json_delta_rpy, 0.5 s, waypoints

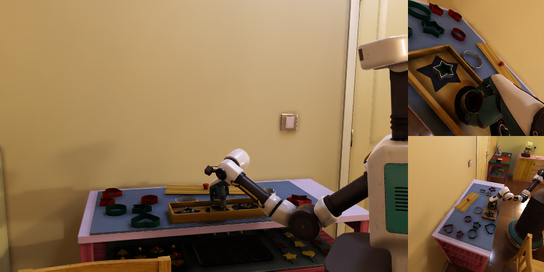R 641 -268 37, 0 1 -100, 83 -56 0, 36, tips 15 12 125, 15 81 125, 6 44 66, -10 42 59, -22 41 53. Base. Camera 12 989 532, 47 -87 -16, -88 -48 0

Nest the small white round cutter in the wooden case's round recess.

{"arm": {"position": {"x": 0.1, "y": -1.2, "z": 20.2}, "rotation": {"roll": -0.1, "pitch": -0.2, "yaw": -0.2}, "grip": 0.50, "thumb": {"thumb_x": -0.1, "thumb_y": -10.1, "thumb_z": -0.2}, "index": {"index_x": -0.1, "index_y": 10.7, "index_z": 0.1}, "middle": {"middle_x": 0.0, "middle_y": -0.5, "middle_z": 2.5}, "ring": {"ring_x": 0.0, "ring_y": 0.0, "ring_z": 1.5}, "little": {"little_x": 0.8, "little_y": -0.9, "little_z": 0.6}}}
